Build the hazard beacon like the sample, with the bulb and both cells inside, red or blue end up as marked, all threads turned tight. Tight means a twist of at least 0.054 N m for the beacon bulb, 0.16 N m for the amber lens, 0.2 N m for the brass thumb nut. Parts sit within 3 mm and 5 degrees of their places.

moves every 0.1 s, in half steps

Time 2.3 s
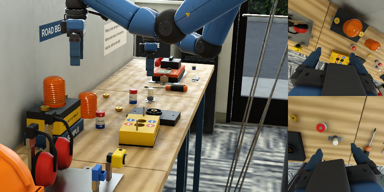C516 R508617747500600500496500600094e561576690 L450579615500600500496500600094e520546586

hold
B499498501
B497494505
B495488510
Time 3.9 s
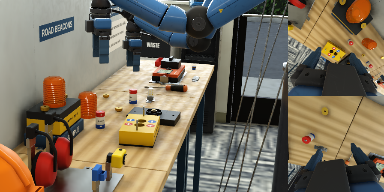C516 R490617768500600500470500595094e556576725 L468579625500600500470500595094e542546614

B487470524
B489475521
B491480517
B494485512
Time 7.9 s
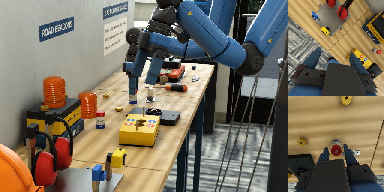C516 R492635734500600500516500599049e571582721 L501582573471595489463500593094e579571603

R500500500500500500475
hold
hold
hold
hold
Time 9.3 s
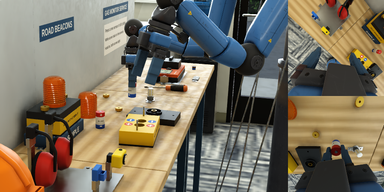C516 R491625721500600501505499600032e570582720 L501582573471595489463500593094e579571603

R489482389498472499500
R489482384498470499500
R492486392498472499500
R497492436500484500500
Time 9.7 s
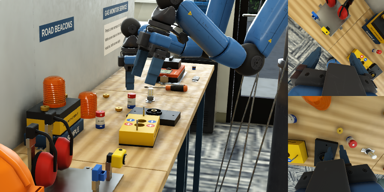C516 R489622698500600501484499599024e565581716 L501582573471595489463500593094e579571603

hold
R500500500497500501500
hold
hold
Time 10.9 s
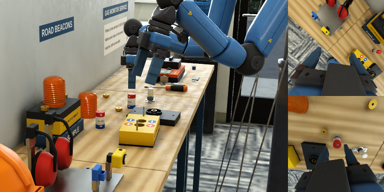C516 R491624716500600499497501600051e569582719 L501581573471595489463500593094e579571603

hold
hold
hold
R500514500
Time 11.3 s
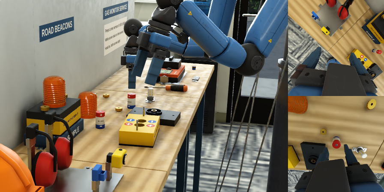C516 R491625717500600500497500600051e569582719 L501582573471595489463500593094e579571603

R500528500
R502536501
R500538500
R500534500
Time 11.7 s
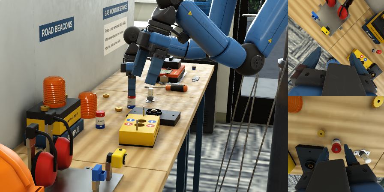C516 R491633717500600500497500600051e570582719 L501582573471595489463500593094e579571603

R500524500
R502512501
hold
R500500500
R500498500500500500473
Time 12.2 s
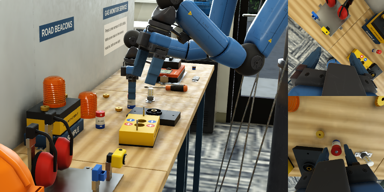C516 R491635717500600500497500600051e571582719 L501582573471595489463500593094e579571603

R500498500
hold
hold
R500500500
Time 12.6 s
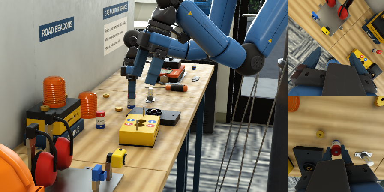C516 R491635717500600500497500600032e571582719 L501582573471595489463500593094e579571603

hold
hold
hold
R500480500
R499460497
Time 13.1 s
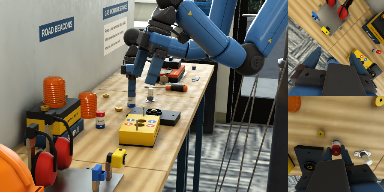C516 R491632717500600500497500600032e570582719 L501582573471595489463500593094e579571603

R498456480500496500500
R498462455500490500500
R495470426500482500500
R492476403500476500500
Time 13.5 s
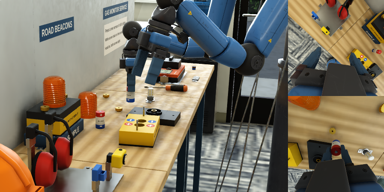C516 R490625705500600500487500599032e568582717 L501581573471595489463500593094e579571603

R490478393500474500500
R491480389500474500500
R494480388498472499500
R498480388498472499500
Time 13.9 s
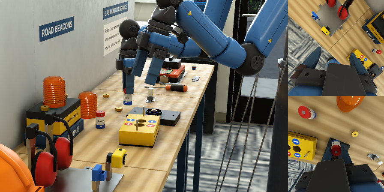C516 R488621683500600500469500595032e561580711 L501582573471595489463500593094e579571603

R505478389500472500500
R513478390500470500500
R518476392498470499500
R525476393498470499500
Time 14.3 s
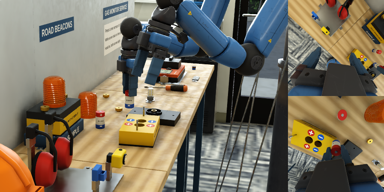C516 R491616656500600500446500584032e555577701 L501582573471595489463500593094e579571603

R531476393498470499500
R536476398498470499500
R533480410500472500500
R525488426500476500500
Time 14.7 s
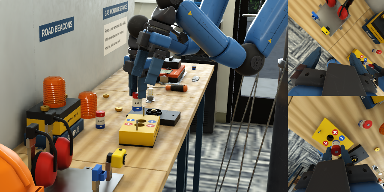C516 R498612634500600501429500571032e552573690 L501582573471595489463500593094e579571603

R516510453497486501500
R508534477498494499500
R502538494
R500528500
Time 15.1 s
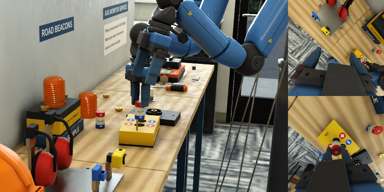C516 R500617629501600500426500567032e553572687 L501582573471595489463500593094e579571603

R499516502499500502500
hold
hold
R503498499
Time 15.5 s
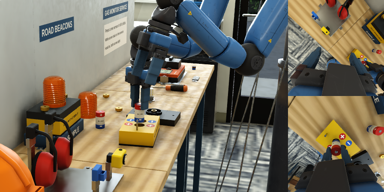C516 R499620630500600500426500567032e553572688 L501582573471595489463500593094e579571603

R502500501
R502508501
R501516503
R502516501
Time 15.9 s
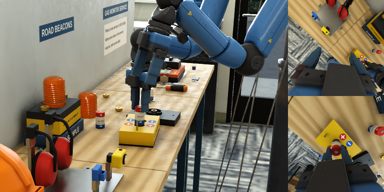C516 R500622630500600500426500567032e553573688 L501582573471595489463500593094e579571603

R502514501
R502516501
R500520500
R500528500
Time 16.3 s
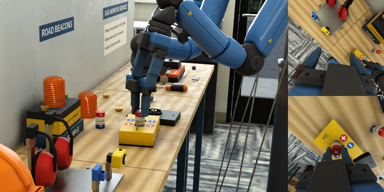C516 R500627630500600500426500567032e554573689 L501582573471595489463500593094e579571603

R500532500
R500532500
R500528500
R500516500
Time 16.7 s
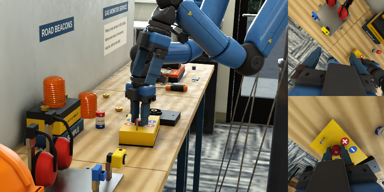C516 R500634630500600500426500567032e554573689 L501582573471595489463500593094e579571603

hold
hold
R502498501500500500511
hold
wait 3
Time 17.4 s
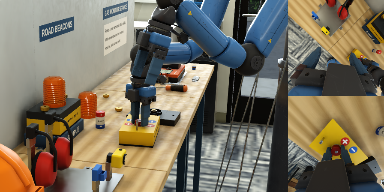C516 R500634630500600500426500567035e554573689 L501582573471595489463500593094e579571603

hold
R500496500
R500480500
R499460502
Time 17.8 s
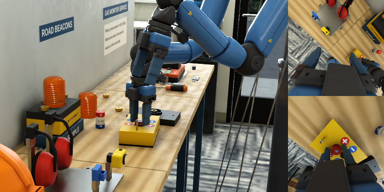C516 R500632630500600500426500567043e554573689 L501582573471595489463500593094e579571603

R490450509500502500500
R477452518500506500506
R449474537500514500500
R427496553501520498509
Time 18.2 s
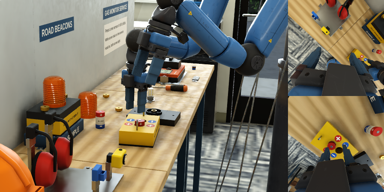C516 R494623634500600500429500571043e551572690 L501582573471595489463500593094e579571603

R411504564501524498500
R405504568500526500500
R410506566501524503500
R421504557501522503500
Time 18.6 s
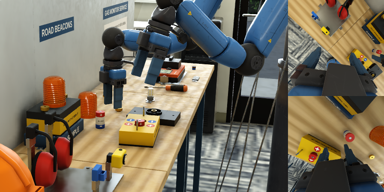C516 R474624649500600500444500583052e541568692 L501582573471595489463500593094e579571603

R442502543500516500500
R464500528500510500500
R482500512
R494498504
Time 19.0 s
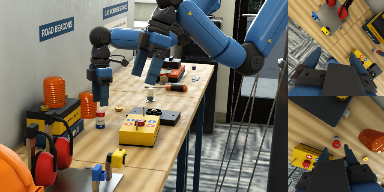C516 R464624655500600500451500587052e535565694 L501582573471595489463500593094e579571603

hold
hold
hold
hold
R500514500
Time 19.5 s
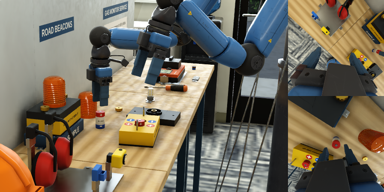C516 R464625655500600500451500587052e535565694 L501582573471595489463500593094e579571603

R502528501500500500497
R502536501
R502538501500500500497
R500534500500500500497
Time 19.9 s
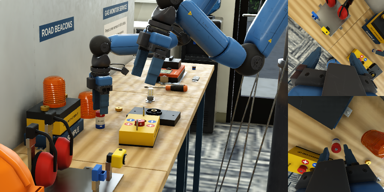C516 R465633655500600500451500587049e534565693 L501582573471595489463500593094e579571603

R500524500
R500512500
hold
hold
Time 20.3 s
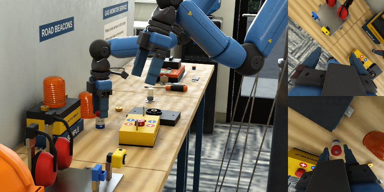C516 R465635655500600500451500587049e534565693 L501582573471595489463500593094e579571603

R500500500500500500476
R502500501
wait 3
R500498500500500500492
hold
hold
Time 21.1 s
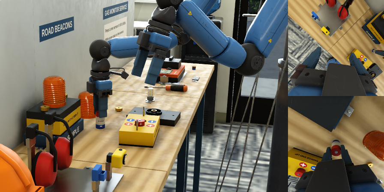C516 R465635655501600500451500587032e534565693 L501582573471595489463500593094e579571603

hold
hold
hold
R500496500
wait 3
R501478498 L503506514510502502495
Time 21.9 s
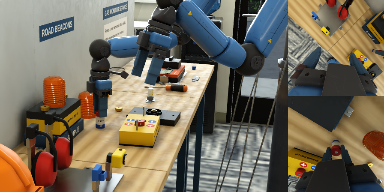C516 R465635655501600500451500587032e534565693 L501582573471595489463500593094e579571603

R503456499497500501500 L504514532524504504484
R518452495483502495500 L506524551538506508500
R535458489467504486500 L509534569552508510471
R554462482447506477500 L512540588567510512500
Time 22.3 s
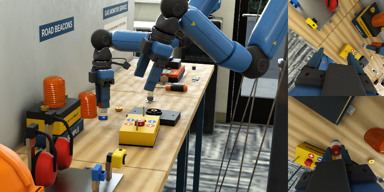C516 R468626654505599487453514587032e537568697 L502587583467593517468472591072e584573602

R568464475428506469500 L514542604579514514485
R575460472417506464500 L516544609584514517500
R579454473415506461500 L517540607585512520496
R580450476415506459500 L516536603585512520500
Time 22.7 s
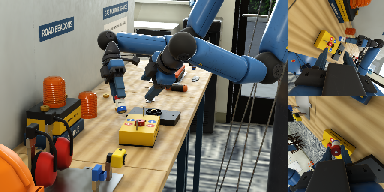C516 R484617648525571435468570564032e546575709 L505597607462561569483422560053e595578604

R577448479415504459500 L515534596582512518500
R566450483423502462500 L514530578569510517500
R555458489434502467500 L512524562555506513500
R540470493451502477500 L508516543540504509500
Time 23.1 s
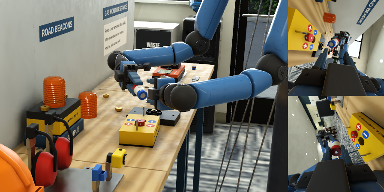C516 R499607644536516408493599514032e554578714 L508603624463512592496401512053e599579607

R525480498470502485500 L506510527525502507500
R512490498486500492500
L503502503502500501500
L500500500
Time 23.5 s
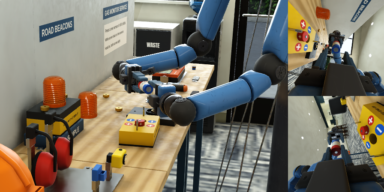C516 R502604644536500407500600500032e555579714 L509604628464500593500400500053e598579607

R500498500
L498498504
L493498521
L487500536
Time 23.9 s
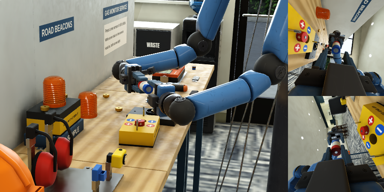C516 R502604644536500407500600500032e555579714 L508604630464500593500400500053e598579608

L485500539
L486498533
L492498518
L498500506
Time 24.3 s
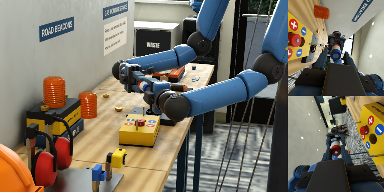C516 R502604644536500407500600500032e555579714 L505604636464501593499400500053e597579609

hold
L502500501502500501472
L502498501
hold
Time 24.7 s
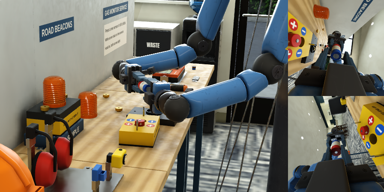C516 R502604644536500407500600501032e555579714 L505604637464500593500400500053e597579609

hold
hold
hold
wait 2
R500498500499500502518
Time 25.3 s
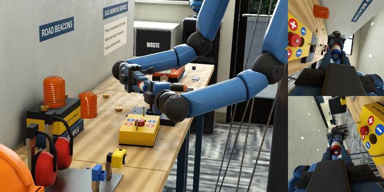C516 R502604644536500407500600501032e555579714 L505604637464500593500400500032e597579609

L500500500
hold
hold
hold
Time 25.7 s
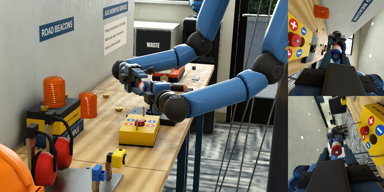C516 R502604644536500407500600500050e555579714 L505605637464500593500400500032e597579609

hold
R497500512 L502498496497500497500
R491500531 L505500489492500492500
R489504550511500509508 L503506493481500479500
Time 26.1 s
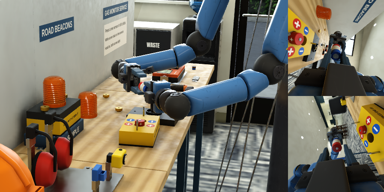C516 R501604648536502407499600501050e555579715 L505605635464506593494400505032e598579609

R496510564527500527500 L498510506466498463500
R508514578544496543521 L494512515452492449500
R516518590559492556500 L493514517443486440500
R516518599566488564510 L492512514439480439500
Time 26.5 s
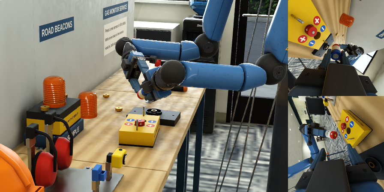C516 R502608666530547417464586536077e563581718 L504608638470554579455419538032e599580612

R514518604572484566500 L492510509436474442500
R510518607574480565500 L491510507434470445500
R508514608574476560500 L491508505433466449500
R508510602574474551500 L494504504432464455500
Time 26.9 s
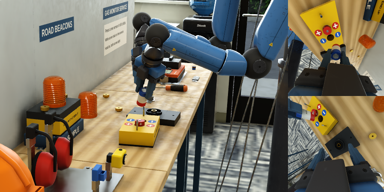C516 R505611690505592461427531561078e575582719 L502610640487593534420470552032e589577618

R509506591568474538500 L495502502435464463500
R508502573555478524503 L497510501450470474500
R506500551540486513500 L499530502469482486500
R505500528524492506500 L500542500485494494500
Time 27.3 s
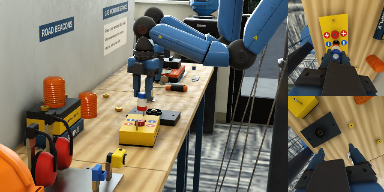C516 R506612704493600496417496555081e583583719 L501615641500600501409500541032e579572626

R502500510510496502500 L501538498496498498500
L499526497
hold
hold
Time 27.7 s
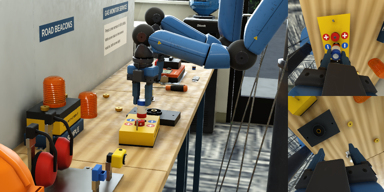C516 R506612705492600498416494554081e584583720 L501620640500600500409500540032e579572626

L502498501
hold
hold
hold
R501502498
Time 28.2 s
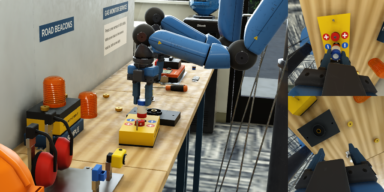C516 R506612705492600498416494554081e584583720 L501620640500600500409500541032e579572626

hold
hold
hold
L500508500
